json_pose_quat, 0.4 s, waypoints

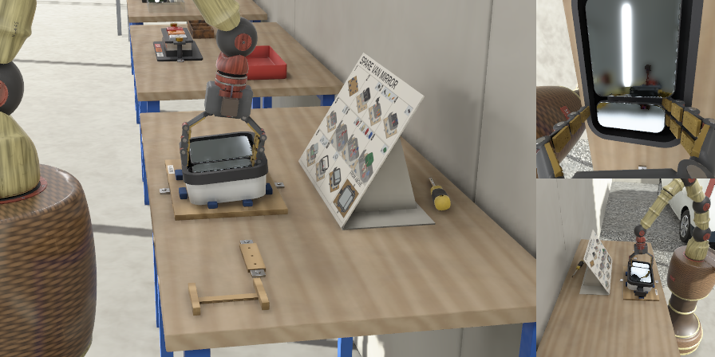R 486 -28 76, -11 8 -99, 90 -41 -14, 131. Base. Camera -339 -1538 658, 50 80 -33, 85 -53 1
{"arm": {"position": [0.486, -0.028, 0.076], "rotation": [0.066, -0.839, -0.540, 0.026], "gripper": 0.131}, "base": [0.000, 0.000, 0.000]}

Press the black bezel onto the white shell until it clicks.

{"arm": {"position": [0.487, -0.028, 0.076], "rotation": [0.056, -0.839, -0.541, 0.016], "gripper": 0.132}}
